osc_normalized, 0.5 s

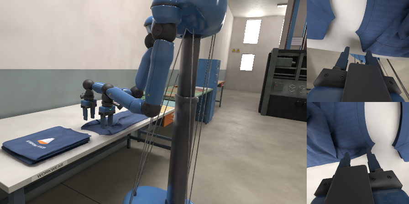R 488 -173 872, -1 0 -100, 61 79 -1, 48. L 354 -24 870, 2 0 -100, -60 -80 -1, 48. Base. Camera 229 1106 1266, -13 -97 -20, -99 12 7

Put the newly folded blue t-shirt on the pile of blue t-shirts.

[0.045, 0.053, -0.016, 0.000, -0.006, 0.063, -0.03, -0.051, -0.191, 0.001, 0.014, 0.027, 0.036, -0.02, 0.000, 0.000, 0.000]
